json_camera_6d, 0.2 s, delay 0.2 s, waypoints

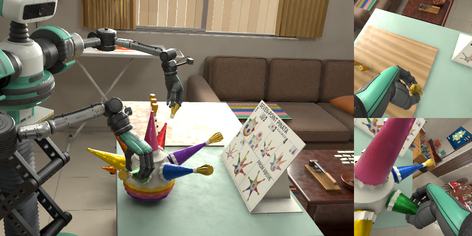R -124 173 1264, -14 97 22, 96 19 -22, 31, tips 15 23 124, 21 70 126, 3 68 125, -13 64 122, -28 65 109. L -8 -57 1789, -13 95 -28, -40 -31 -87, 22, tips 15 -26 125, 22 -63 126, 4 -62 125, -13 -55 122, -28 -57 109. Base. Camera 801, 7 -92 -37
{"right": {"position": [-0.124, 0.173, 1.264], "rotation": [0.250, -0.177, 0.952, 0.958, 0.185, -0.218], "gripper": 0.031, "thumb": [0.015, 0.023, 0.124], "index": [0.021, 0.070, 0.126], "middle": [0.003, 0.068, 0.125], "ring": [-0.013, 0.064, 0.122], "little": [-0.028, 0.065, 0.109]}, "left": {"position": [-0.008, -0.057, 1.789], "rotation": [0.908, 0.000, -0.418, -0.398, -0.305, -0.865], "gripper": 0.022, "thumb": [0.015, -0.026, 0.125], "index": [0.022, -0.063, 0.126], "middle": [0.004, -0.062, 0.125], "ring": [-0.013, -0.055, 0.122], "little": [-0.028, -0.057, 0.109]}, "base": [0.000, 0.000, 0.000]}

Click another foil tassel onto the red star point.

{"right": {"position": [-0.156, 0.167, 1.276], "rotation": [0.488, -0.120, 0.865, 0.852, 0.279, -0.442], "gripper": 0.017, "thumb": [0.017, 0.044, 0.119], "index": [0.021, 0.057, 0.123], "middle": [0.004, 0.062, 0.123], "ring": [-0.012, 0.061, 0.121], "little": [-0.028, 0.065, 0.109]}, "left": {"position": [0.036, -0.044, 1.680], "rotation": [0.853, -0.061, -0.519, -0.444, -0.610, -0.657], "gripper": 0.007, "thumb": [0.016, -0.048, 0.118], "index": [0.021, -0.050, 0.122], "middle": [0.004, -0.054, 0.123], "ring": [-0.013, -0.056, 0.122], "little": [-0.028, -0.058, 0.109]}, "base": [0.000, 0.000, 0.000]}
